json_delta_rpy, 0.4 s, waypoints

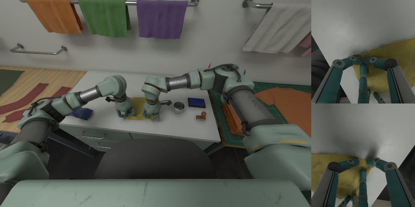R 426 19 433, 0 2 -100, -93 37 0, 22, tips 0 -19 145, 16 9 145, -17 9 146. L 441 168 432, -1 -3 -100, 97 24 -1, 7, tips 0 15 144, 9 -5 142, -8 -5 142. Base. Head 0 52. Camera 101 1 973, 62 0 -79, 0 -100 0

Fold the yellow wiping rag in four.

{"right": {"position": {"x": 0.2, "y": -0.1, "z": -1.2}, "rotation": {"roll": 0.0, "pitch": 0.1, "yaw": 0.0}, "grip": 0.25, "thumb": {"thumb_x": 0.0, "thumb_y": -7.1, "thumb_z": 1.3}, "index": {"index_x": 6.4, "index_y": 5.0, "index_z": 2.2}, "middle": {"middle_x": -3.9, "middle_y": 2.5, "middle_z": 1.3}}, "left": {"position": {"x": 0.1, "y": -0.2, "z": 0.4}, "grip": 0.11, "thumb": {"thumb_x": 0.0, "thumb_y": 2.5, "thumb_z": 1.5}, "index": {"index_x": 3.9, "index_y": -2.6, "index_z": 2.8}, "middle": {"middle_x": -4.3, "middle_y": -2.4, "middle_z": 2.9}}, "base": {"forward": 0.0, "left": 0.2, "turn_left": 0.0}}
